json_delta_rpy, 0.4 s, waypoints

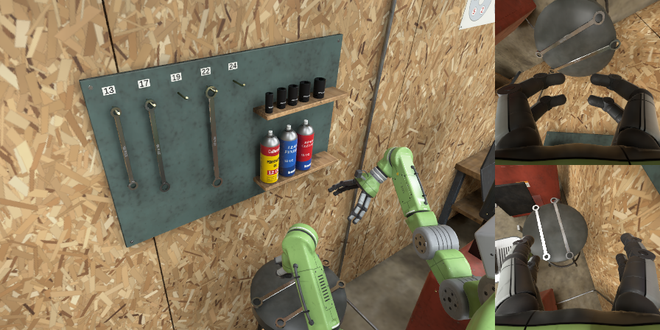R 648 -280 1066, 27 64 -72, 95 -27 12, 126, tips 18 -74 147, 18 74 147, -18 74 147, -18 -74 147. L 534 30 1022, 31 -29 -90, 53 84 -9, 33, tips 18 25 131, 18 -25 131, -18 -25 131, -18 24 130. Camera -1 543 1885, 71 -45 -54, -54 -84 -1

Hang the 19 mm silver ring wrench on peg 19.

{"right": {"position": {"x": -0.1, "y": 0.0, "z": 0.0}, "rotation": {"roll": -0.1, "pitch": -0.1, "yaw": 0.0}}, "left": {"position": {"x": -18.2, "y": -29.0, "z": -39.3}, "rotation": {"roll": 12.6, "pitch": -3.9, "yaw": -24.4}, "thumb": {"thumb_x": 0.0, "thumb_y": 0.1, "thumb_z": 0.0}, "index": {"index_x": 0.0, "index_y": 0.6, "index_z": 0.3}, "middle": {"middle_x": 0.0, "middle_y": 0.5, "middle_z": 0.3}, "ring": {"ring_x": 0.0, "ring_y": -0.3, "ring_z": 0.2}}}
